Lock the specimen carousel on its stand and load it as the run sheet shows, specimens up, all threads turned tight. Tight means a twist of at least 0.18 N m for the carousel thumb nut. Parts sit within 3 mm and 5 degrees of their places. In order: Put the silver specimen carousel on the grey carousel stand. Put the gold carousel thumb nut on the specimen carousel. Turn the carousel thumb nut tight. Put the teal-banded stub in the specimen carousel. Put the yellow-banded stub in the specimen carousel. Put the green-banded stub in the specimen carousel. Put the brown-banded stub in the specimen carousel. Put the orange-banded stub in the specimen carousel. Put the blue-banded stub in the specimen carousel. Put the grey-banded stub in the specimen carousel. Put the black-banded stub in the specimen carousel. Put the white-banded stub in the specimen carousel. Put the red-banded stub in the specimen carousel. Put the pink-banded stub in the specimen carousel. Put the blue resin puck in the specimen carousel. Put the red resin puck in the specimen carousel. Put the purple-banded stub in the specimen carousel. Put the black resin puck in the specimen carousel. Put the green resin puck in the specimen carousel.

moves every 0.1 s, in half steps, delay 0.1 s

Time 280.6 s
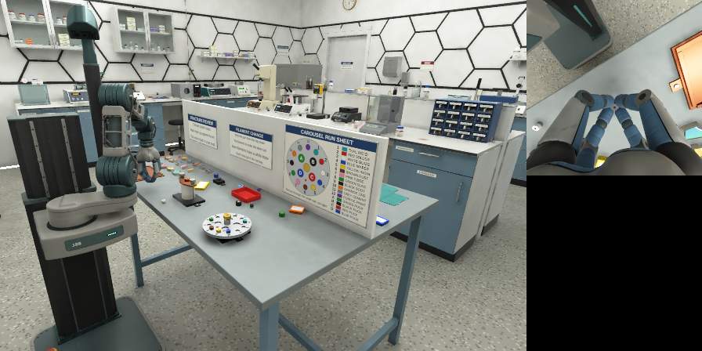C519 R368624596500600500558500581010t500486657i515500657m500516657r485500657e369526533

R581402438500504500500
R595406425498504500500
R602422420498504500500
R604442420498506500500
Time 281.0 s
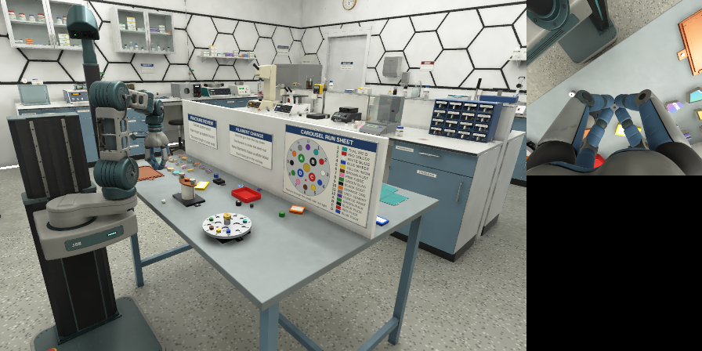C519 R385604582500600501561499580010t500486657i515500657m500516657r485500657e373523514

R602466420498506500500
R602486420498506498500
R602496420
R602500420500504498500
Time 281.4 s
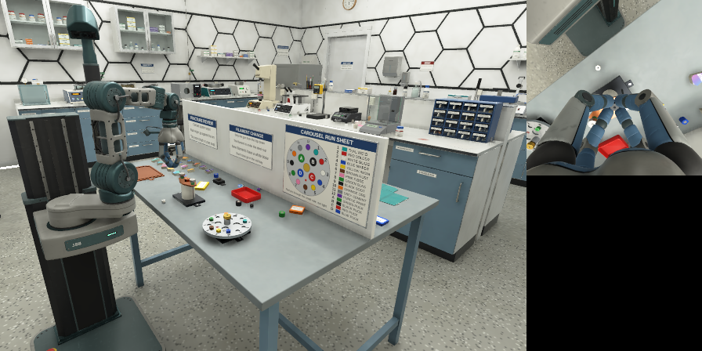C519 R407598565500600500564500577010t500486657i515500657m500516657r485500657e374523502

R602502420500506500500
R602502420500506500500
R603500422498506498500
R603500422
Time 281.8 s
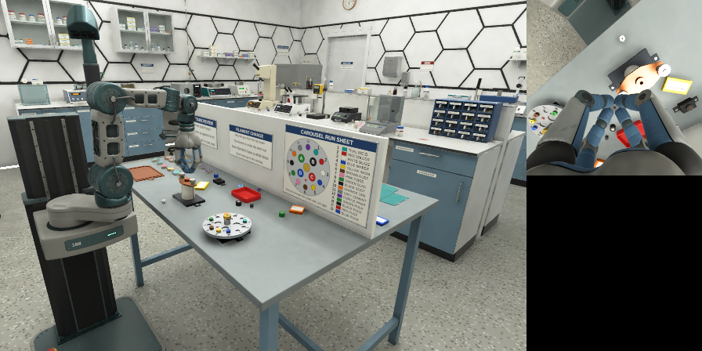C519 R429598548499600501566500575010t500486657i515500657m500516657r485500657e378523497

R601506422500504498500
R602516420500506498500
R602536420500506498500
R603558422500506498500
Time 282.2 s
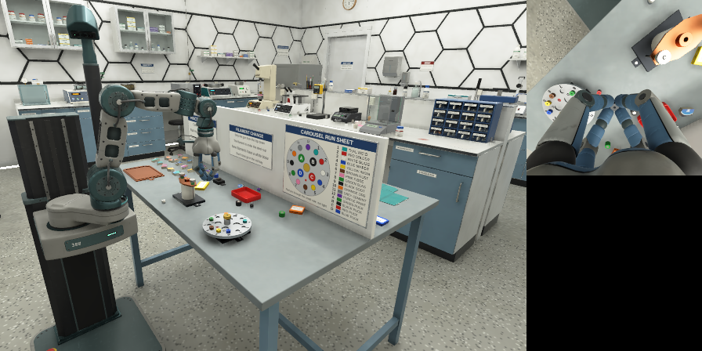C519 R450600530499600500569500572010t500486657i515500657m500516657r485500657e387525496

R601578424500506498500
R593586428
R576582443500504498500
R554570459
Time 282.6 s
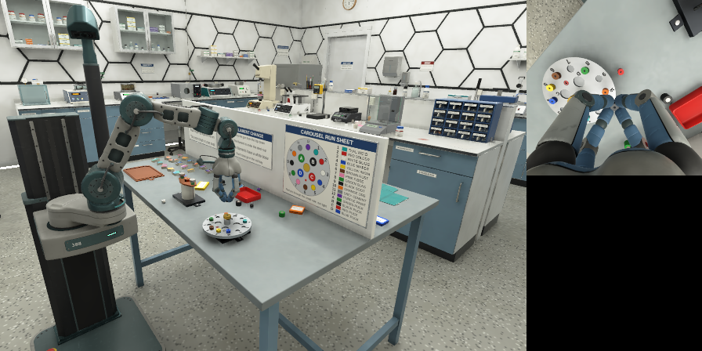C519 R470616514499600500571501570010t500486657i515500657m500516657r485500657e402531494

R529546481
R511524494
R502508502
hold
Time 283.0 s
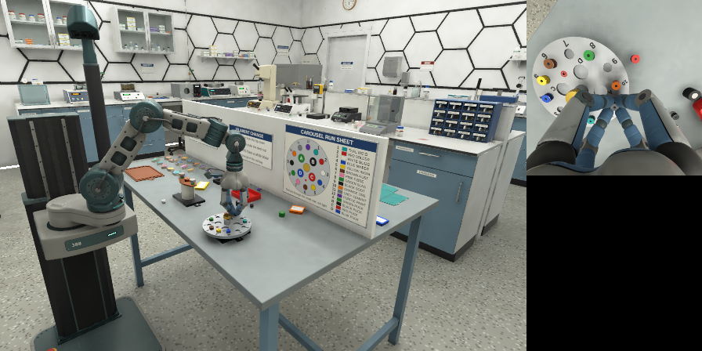C519 R476625510499600500572500569010t500486657i515500657m500516657r485500657e410536493

Ri492501496m500490495r508501496
hold
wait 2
R500502500
R498506500
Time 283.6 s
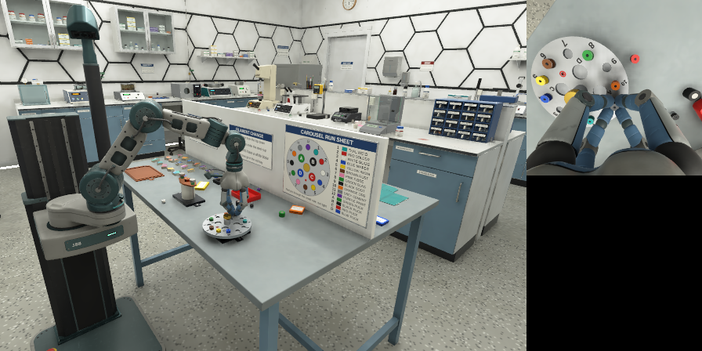C519 R476625510500600500572500569010t500486657i515500657m500515657r485500657e410536493

R498508500
R500508500
R500508500
R500510498
